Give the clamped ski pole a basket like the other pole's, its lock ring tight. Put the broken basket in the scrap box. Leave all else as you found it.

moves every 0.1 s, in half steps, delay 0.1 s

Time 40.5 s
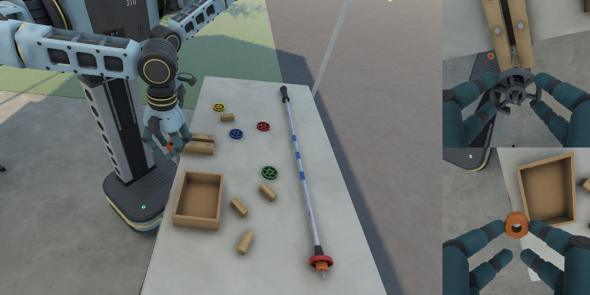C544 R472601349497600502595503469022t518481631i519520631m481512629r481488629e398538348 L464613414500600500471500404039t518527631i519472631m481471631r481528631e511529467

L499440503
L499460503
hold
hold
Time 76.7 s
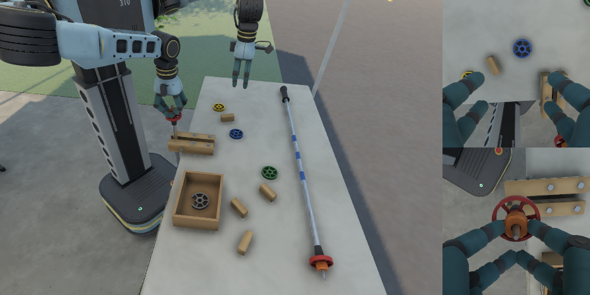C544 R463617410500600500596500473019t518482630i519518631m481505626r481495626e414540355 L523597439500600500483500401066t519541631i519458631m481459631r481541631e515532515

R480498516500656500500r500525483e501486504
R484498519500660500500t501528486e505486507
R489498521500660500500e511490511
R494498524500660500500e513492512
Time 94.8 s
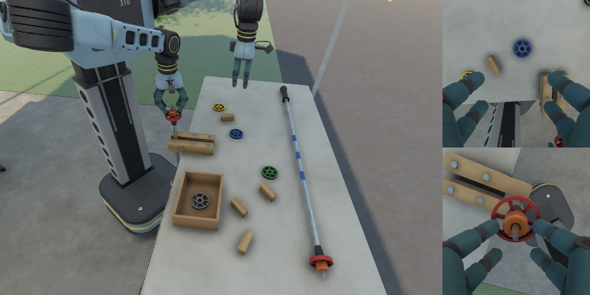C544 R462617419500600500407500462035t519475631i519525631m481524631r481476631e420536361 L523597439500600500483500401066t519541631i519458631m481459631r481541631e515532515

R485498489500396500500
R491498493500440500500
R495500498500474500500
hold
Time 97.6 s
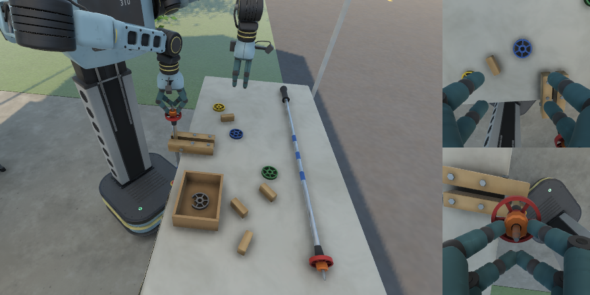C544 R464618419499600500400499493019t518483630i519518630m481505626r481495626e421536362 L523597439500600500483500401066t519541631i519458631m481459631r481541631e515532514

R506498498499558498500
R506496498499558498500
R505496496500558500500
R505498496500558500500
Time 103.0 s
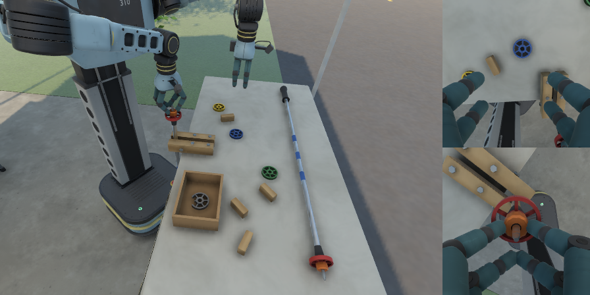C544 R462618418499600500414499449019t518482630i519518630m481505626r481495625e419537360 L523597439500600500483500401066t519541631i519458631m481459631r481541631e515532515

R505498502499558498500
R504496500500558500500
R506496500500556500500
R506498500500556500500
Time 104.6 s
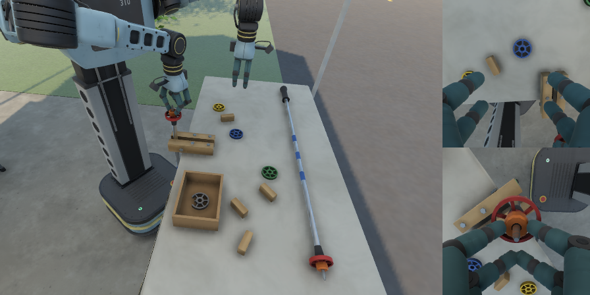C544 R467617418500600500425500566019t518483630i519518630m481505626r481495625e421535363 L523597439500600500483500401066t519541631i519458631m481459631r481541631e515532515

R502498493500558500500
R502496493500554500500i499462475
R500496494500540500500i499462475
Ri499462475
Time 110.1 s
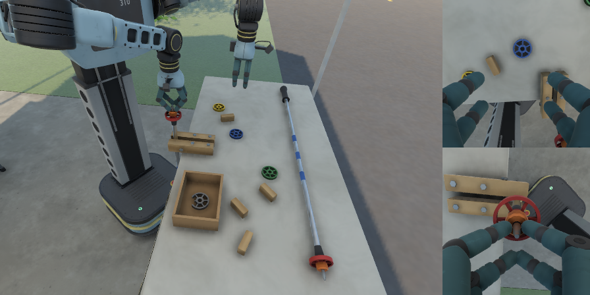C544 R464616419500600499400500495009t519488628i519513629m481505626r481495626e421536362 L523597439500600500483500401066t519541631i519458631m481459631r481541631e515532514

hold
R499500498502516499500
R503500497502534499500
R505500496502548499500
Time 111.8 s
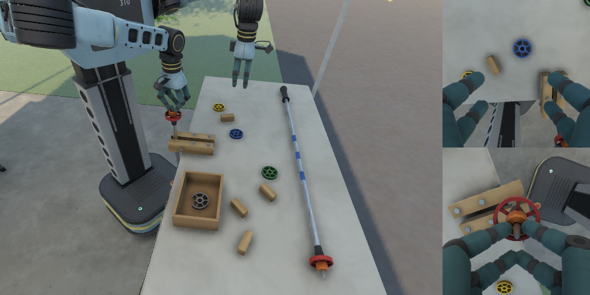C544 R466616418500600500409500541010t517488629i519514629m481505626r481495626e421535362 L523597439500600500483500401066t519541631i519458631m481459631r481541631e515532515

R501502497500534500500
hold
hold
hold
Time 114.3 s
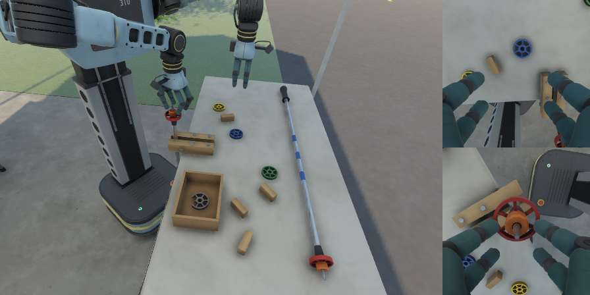C544 R467616418499600500416500555036t519474631i519526631m481528631r481472631e421535363 L523597439500600500483500401066t519541631i519458631m481459631r481541631e515532515

R498512501
R498512501m500499500r500501500
hold
Rm500499500r500501500
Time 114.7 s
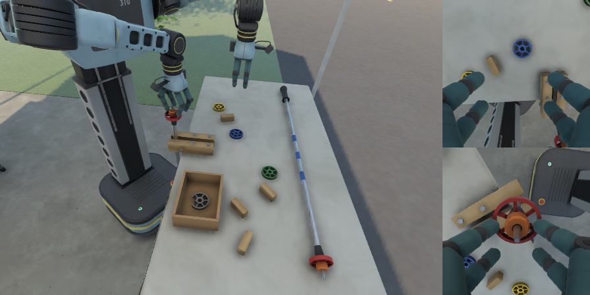C544 R467618418500600500417500556035t519474631i519526631m481527631r481473631e421536363 L523597439500600500483500401066t519541631i519458631m481459631r481541631e515532515

R498500501
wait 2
Rt500508500i500493500m500493500r500507500
R496498500500502500500t500513500i500488500m500488500r500512500
Ri500488500m500488500r500512500
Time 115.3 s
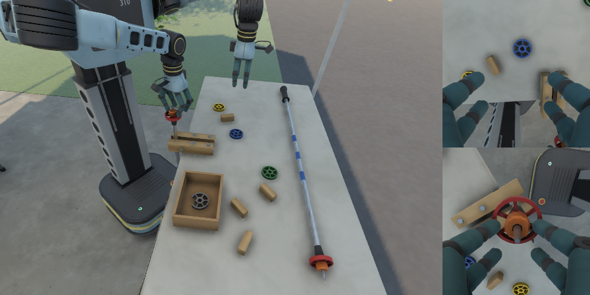C544 R467618418500600500417500556029t519478632i519523631m481523631r481477631e421536363 L523597439500600500483500401066t519541631i519458631m481459631r481541631e515532515

R497498499500504500500t500504499i500496500m500495500r500505500
R497500499500506500500t500500499i500501499m500495500r500505500
R497500499500510500500t500514494i500482493m500486494r500514494
R499500498500520500500t500524490i500467484m500472485r500528485
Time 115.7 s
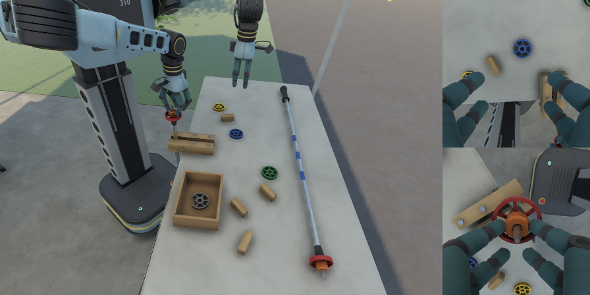C544 R467618418500600500419500558022t519482632i519520631m481512631r481488630e421536363 L523597439500600500483500401066t519541631i519458631m481459631r481541631e515532515

R500498496500532500500t500531483i500457473m500465474r500535475
R500498496500540500500i500458474m500472480r500528480
R500498496500544500500
R500498496500546500500r500526481
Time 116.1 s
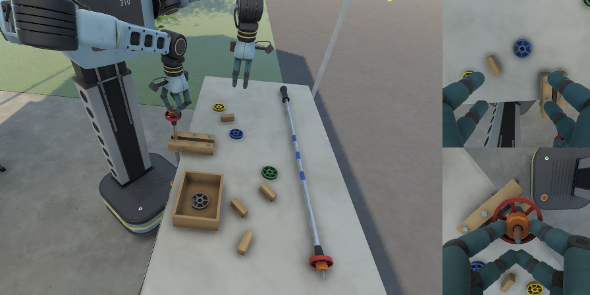C544 R468618417500600500428500570019t517484631i519519631m481505627r481495627e421536363 L523597439500600500483500401066t519541631i519458631m481459631r481541631e515532515

R500498496500544500500
R502498499499532498500
hold
Rt501528486
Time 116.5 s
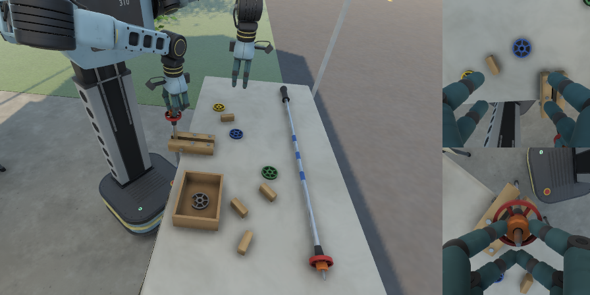C544 R468618416500600500444500583018t518485630i519519631m481505627r481495627e421535363 L523597439500600500483500401066t519541631i519458631m481459631r481541631e515532515

hold
R501498504500504500500
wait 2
Rt501522490i499467483m500479487r500521487
R502496506t500508497i500488496m500492496r500508496
R502494506t500499500i500501500m500501500r500499500
R502492506t500497500i500503500m500503500r500497500
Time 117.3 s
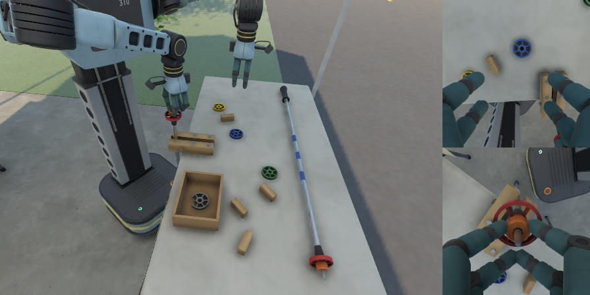C544 R468618416500600500446500584019t518484631i519519631m481505627r481495627e421535363 L523597439500600500483500401066t519541631i519458631m481459631r481541631e515532515

R501480504t500496500i500505500m500505500r500495500
R499464503t500488499i500512499m500517502r500483502
R497442499t501487500i500509500m500518503r500482503
R495424498t501492500i500504500m500516503r500484503
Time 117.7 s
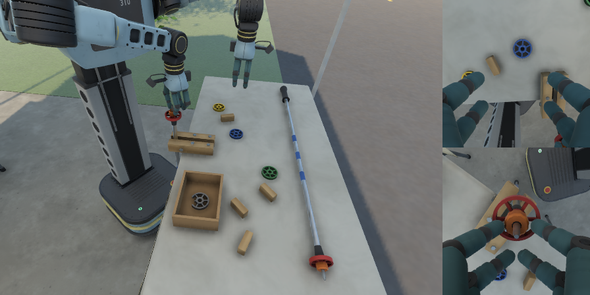C544 R468616417500600500446500584031t518478631i519525631m481511628r481489628e421534363 L523597439500600500483500401066t519541631i519458631m481459631r481541631e515532515

R490422491t500499500m500510502r500490502
R484428485
R472438472t500501500
R464446460m500502500r500498500
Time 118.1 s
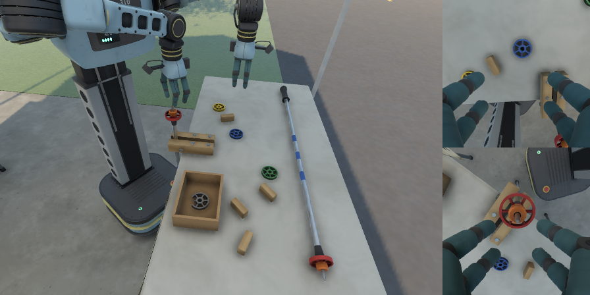C544 R467603415500600500447500585042t518471631i519529631m481527631r481473631e416528360 L523597439500600500483500401066t519541631i519458631m481459631r481541631e515532515

R449454444
R438460431
R427464418
R424466415
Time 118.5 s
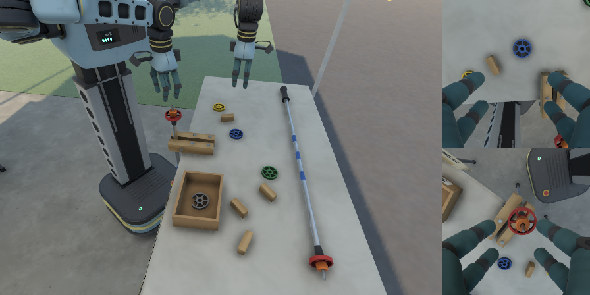C544 R460595407501600500447500585042t519471631i519529631m481529631r481471631e404526353 L523597439500600500483500401066t519541631i519458631m481459631r481541631e515532515

R432474425e402496460
R447480443
R466488466
R483494483
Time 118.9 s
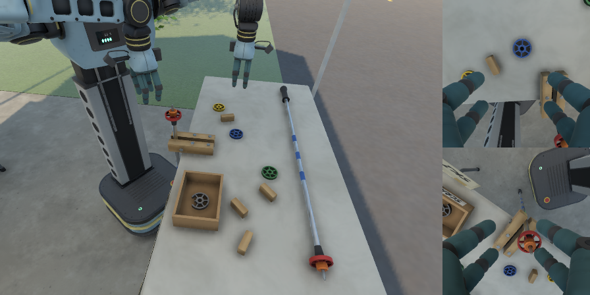C544 R449591395501600500447500585042t519471631i519529631m481529631r481471631e390525347 L523597439500600500483500401066t519541631i519458631m481459631r481541631e515532515

hold
hold
hold
hold
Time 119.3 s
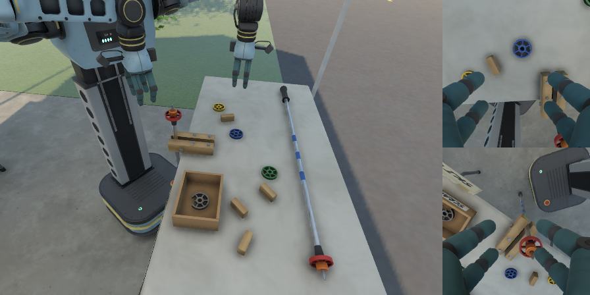C544 R448591394500600500447500585042t519471631i519529631m481529631r481471631e389525347 L523597439500600500483500401066t519541631i519458631m481459631r481541631e515532515

hold
hold
hold
hold
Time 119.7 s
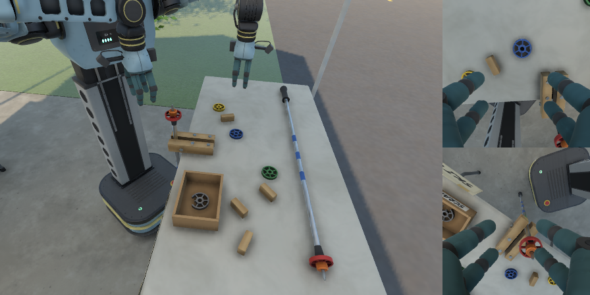C544 R448591394500600500447500585042t519471631i519529631m481529631r481471631e389525347 L523597439500600500483500401066t519541631i519458631m481459631r481541631e515532515

hold
hold
hold
hold
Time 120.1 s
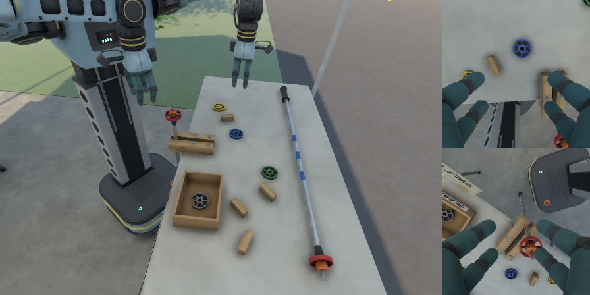C544 R448591394500600500447500585042t519471631i519529631m481529631r481471631e389525347 L523597439500600500483500401066t519541631i519458631m481459631r481541631e515532515

done
